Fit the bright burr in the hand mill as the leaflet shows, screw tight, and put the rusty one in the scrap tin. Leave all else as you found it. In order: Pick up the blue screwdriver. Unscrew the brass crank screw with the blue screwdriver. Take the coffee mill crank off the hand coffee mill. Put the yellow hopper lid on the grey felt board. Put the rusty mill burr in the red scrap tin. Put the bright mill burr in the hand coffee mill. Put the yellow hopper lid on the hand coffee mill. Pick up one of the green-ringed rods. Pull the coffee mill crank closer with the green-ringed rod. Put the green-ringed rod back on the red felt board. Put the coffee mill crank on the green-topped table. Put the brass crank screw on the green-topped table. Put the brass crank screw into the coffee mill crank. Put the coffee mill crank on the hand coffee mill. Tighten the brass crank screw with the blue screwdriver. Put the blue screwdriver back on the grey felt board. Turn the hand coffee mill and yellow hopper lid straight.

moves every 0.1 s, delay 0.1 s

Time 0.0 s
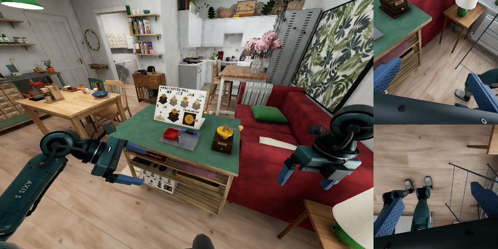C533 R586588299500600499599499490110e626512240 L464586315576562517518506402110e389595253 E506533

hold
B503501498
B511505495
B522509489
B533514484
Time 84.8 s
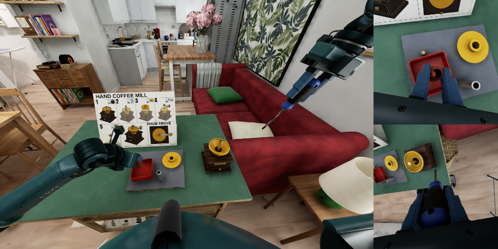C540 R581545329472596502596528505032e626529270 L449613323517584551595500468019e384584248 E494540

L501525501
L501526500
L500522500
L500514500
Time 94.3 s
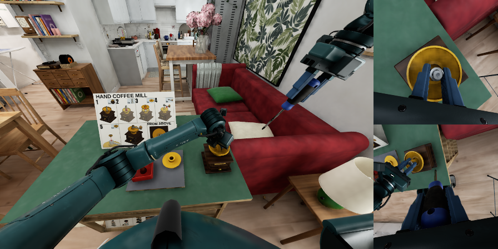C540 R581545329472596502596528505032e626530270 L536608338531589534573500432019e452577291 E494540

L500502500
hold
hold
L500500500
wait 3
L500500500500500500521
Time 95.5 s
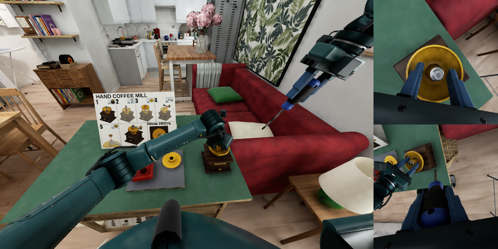C540 R581545329472596502596528505032e626530270 L536608338531589534573500432040e452577291 E494540

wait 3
L500495500
L500489500
L500478500
L499471500499500500512
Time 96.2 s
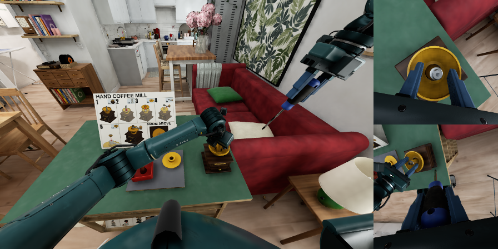C540 R581545329472596502596528505032e626530270 L536604338531589534573500432040e452575292 E494540

L491471500500499500500
L481478500500498500500
L466489501500496500500
L456501500500495500500
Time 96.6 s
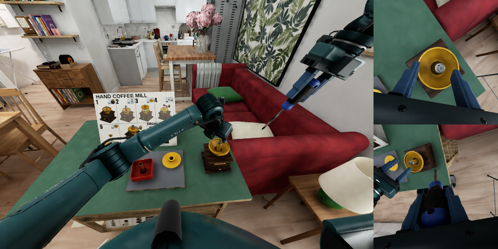C540 R581545329471596502596528505032e626530270 L529594338530589535575500434052e447572294 E494540

L452513500501494500500e459518490
L452521500501493500500
L454528500500493500500
L456531501500493499500
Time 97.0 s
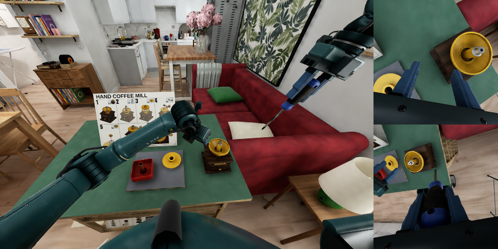C540 R581545329472596502596528505032e626530270 L509602338527588538581500442052e429580289 E494540

L457533500501494499500
L456533500501494500500
L458532500501494500500
L461529500501494500500
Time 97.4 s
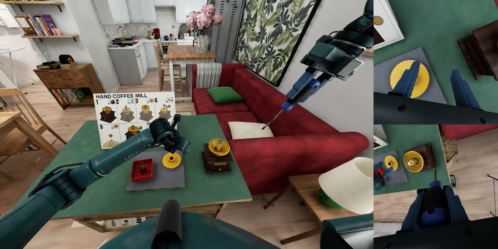C540 R581545329472596502596528505032e626530270 L490616338525587542586500449052e414586279 E494540

L470523500500495500500
L480515500500497500500
L490507500
hold
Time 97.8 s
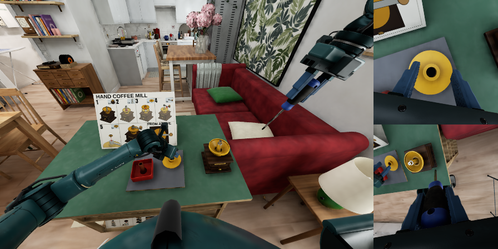C540 R581545329472596502596528505032e626530270 L481623338523587543589500454052e407588273 E494540

L500500500
hold
L500501500
L500504500500499500500
L500509501
L500516501
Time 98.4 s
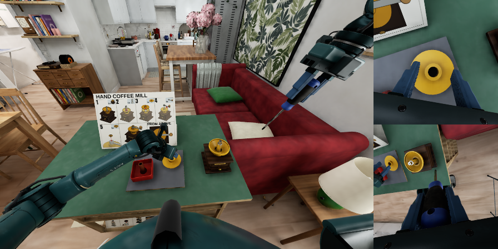C540 R581545329472596502596528505032e626530270 L481624338522587543589500454052e408589272 E494540

L500520501
L500519500
L501514500
L500510500
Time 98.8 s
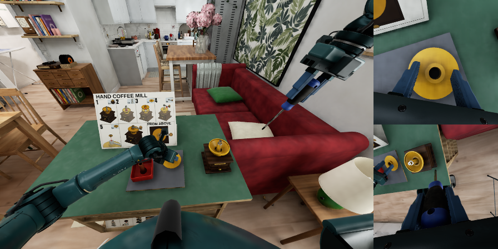C540 R581545329472596502596528505032e626530270 L481631338522587543589500454052e408591270 E494540

L500506500
L500503500
hold
hold
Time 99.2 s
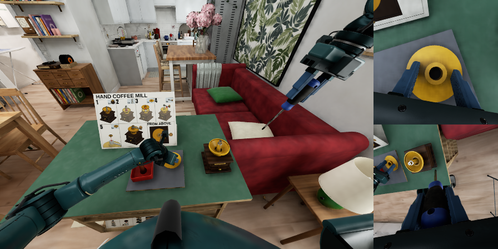C540 R581545329472596502596528505032e626530270 L481634338522587543589500454052e408591270 E494540

L500500500500500500460
L500500500500500500460
L500500500500500499460
L500500500500500499461
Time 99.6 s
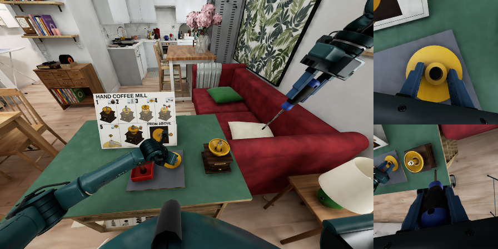C540 R581545329472596502596528505032e626530270 L481634338523587544589500454033e408591270 E494540

hold
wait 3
L500496500
L501489500
L506479500
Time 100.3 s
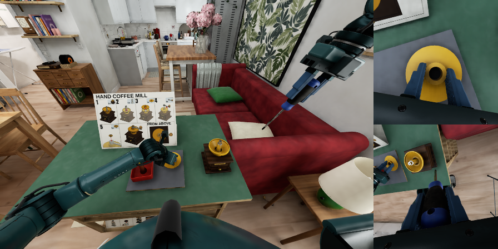C540 R581545329472596502596528505032e626530269 L481633338523587543589499454032e408591270 E494540

L513471500500502501500
L523466500500504501500
L532465500500505500500
L538465500500506500500
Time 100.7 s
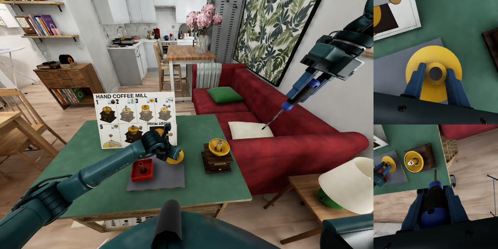C540 R581545329472596502596528505032e626530270 L488620338524587543587500451032e414587277 E494540

L539465500500506500500
L540464499501506500500
L540465499500506499500
L540466500500506499500
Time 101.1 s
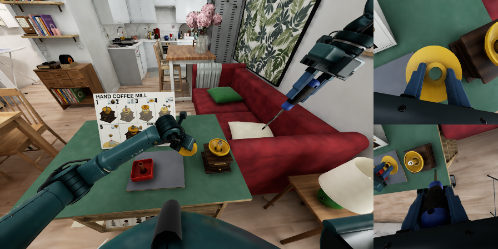C540 R581545329472596502596528505032e626530270 L505606338528587541583500444032e427581287 E494540

L541468500500506500500
L544475500501506500500
L546483499501506500500e540487509
L543493499500505500500
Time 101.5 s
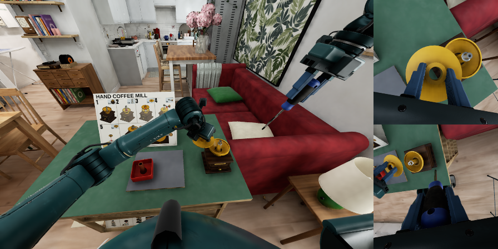C540 R581545329472596502596528505032e626530270 L523594338531587538577500437032e443574293 E494540

L536500500500504499500
L524504500500503499500
L512506500
hold
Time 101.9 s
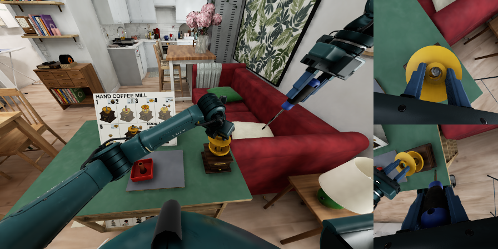C540 R581545329472596502596528505032e626529270 L536594338533587536574500433032e452572293 E494540

hold
hold
L500500500
L500502499
L501503499
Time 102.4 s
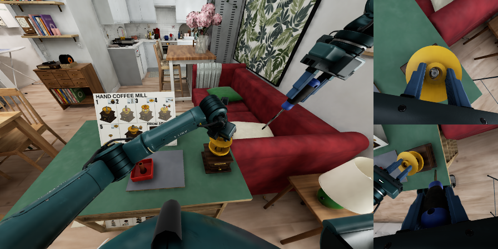C540 R581545329472596502596528505032e626530270 L536595338534587536574499433032e452572293 E494540

L500504500
L500504500
L500504500
L500504500
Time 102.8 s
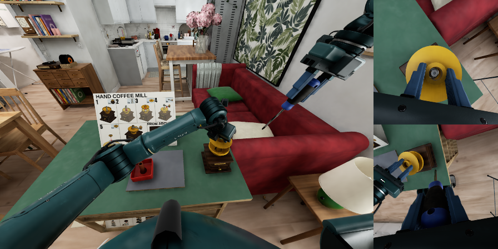C540 R581545329472596502596528505032e626529270 L537597338534587536574499433032e452573293 E494540

L500505500
L500505500
L500505500
L499504500
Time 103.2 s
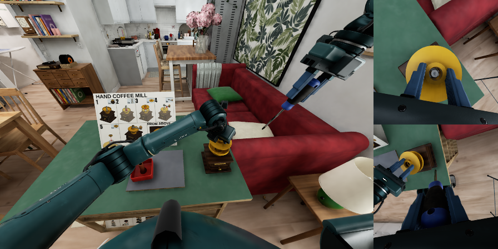C540 R581545329472596502596528505032e626529270 L537599338534587536574499433032e452574292 E494540

L499504499
L500505499
L500505500
L500504500
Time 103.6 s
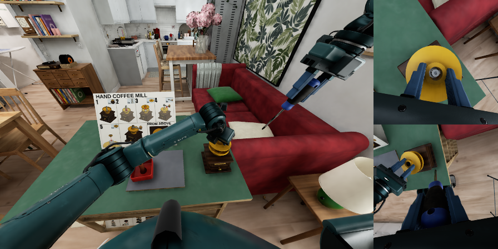C540 R581545329472596502596528505032e626529270 L537601338534587536574499433032e451575292 E494540

L500502500
hold
L500500500
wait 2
L500502500
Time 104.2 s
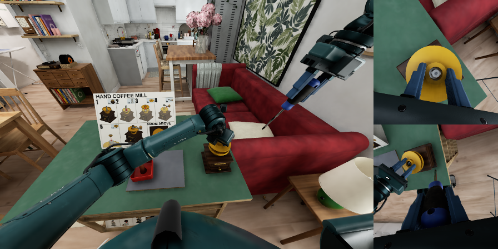C540 R581545329472596502596528505032e626529270 L537602338533587536574499433032e451575292 E494540

L500506500
L500509500
L500509500
L500507500
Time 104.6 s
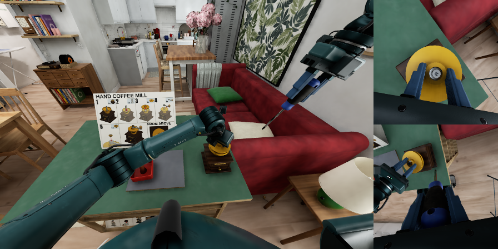C540 R581545329472596502596528505032e626529270 L537604338534587536574499433032e451576291 E494540

L500504500
L500502500
hold
hold
L500501500500500500520
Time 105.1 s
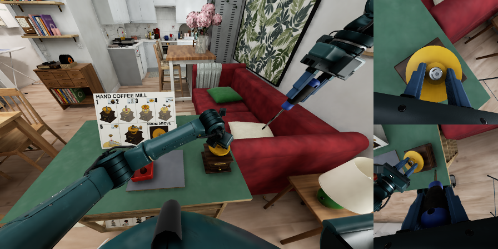C540 R581545329472596502596528505032e626530270 L537606338533587536574500433032e451577291 E494540

hold
hold
hold
hold
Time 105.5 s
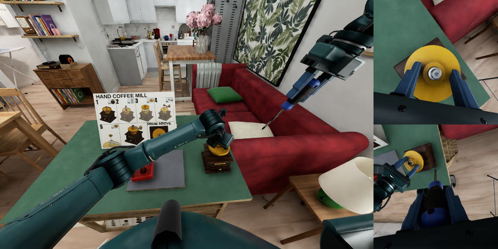C540 R581545329472596502596528505032e626530270 L537606338533587536574500433052e451577291 E494540

hold
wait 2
L499497500
L499492500
L499482499
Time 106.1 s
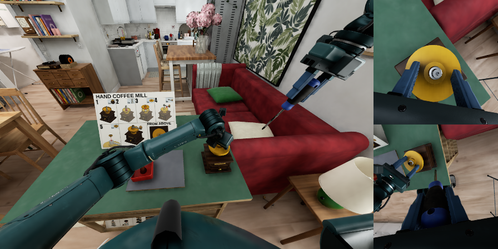C540 R581545329472596502596528505032e626530270 L536604338533587536574500433052e451576291 E494540

L498476497500501500488
L491475490500504500500
L481478483500506500500e482501501
L471482474500509500500
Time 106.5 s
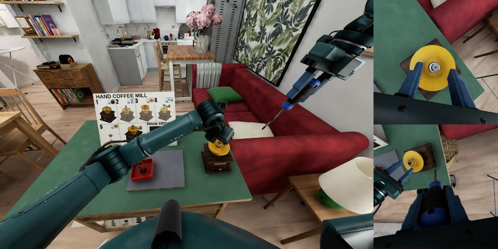C540 R581545329471596502596528505032e626530270 L532595334535587535571500429040e447574293 E494540

L464486467500511501500
L461488462499513501500
L460488461499513501500
L459489461499513501500
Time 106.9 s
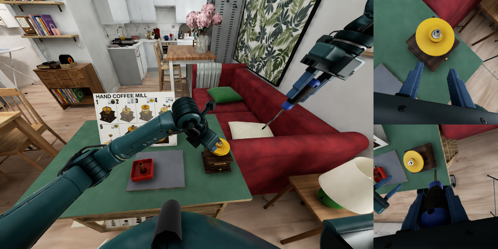C540 R581545329471596502596528505032e626530270 L517589319540587528558500418040e430577290 E494540

L459489461499514501500
L459489461499514501500
L459489461499513501500
L459490460499513501500
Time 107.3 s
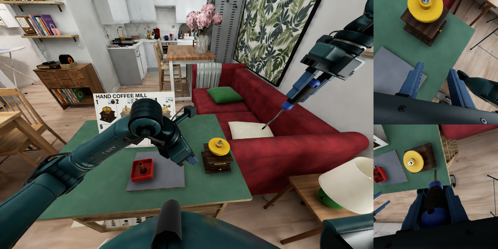C540 R581545329471596502596528505032e626530270 L500584303544588520541500409040e414577285 E494540

L459490461500513501500e456489481
L462490463500513501500e457485480
L466490467499512501500
L474493475498509500500
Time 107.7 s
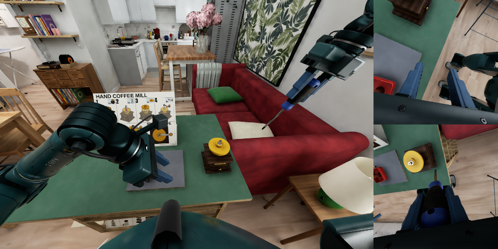C540 R581545329472596502596528505032e626530270 L484579288546588512524501403040e397573276 E494540

L483496484499505500500
L492498492
hold
L500500500499501500500
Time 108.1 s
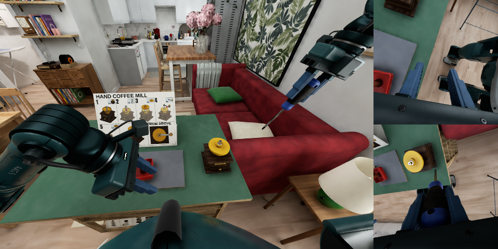C540 R581545329472596502596528505032e626530270 L479578283546588510520500402040e392572272 E494540

hold
hold
hold
B495502502
B487506505
